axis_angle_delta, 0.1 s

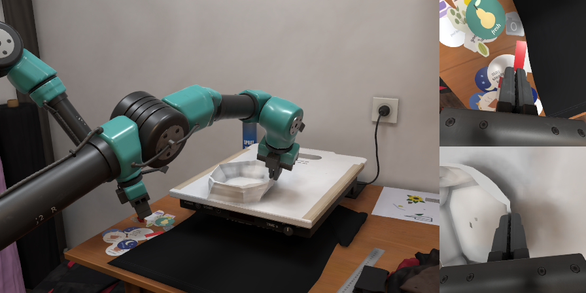R 903 -181 192, 33 33 -89, 31 -92 -23, 2. L 680 113 68, 26 -12 -96, -41 -91 0, 2. Camera -8 -841 602, 70 66 -29, 68 -73 -3

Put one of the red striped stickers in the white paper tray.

right position: 0.0 0.0 0.0; rotation: 0.58 -0.68 -0.44 0.1; gripper: 0.4
left position: -0.4 0.6 4.3; rotation: -0.05 -0.10 -0.99 4.5; gripper: 0.4
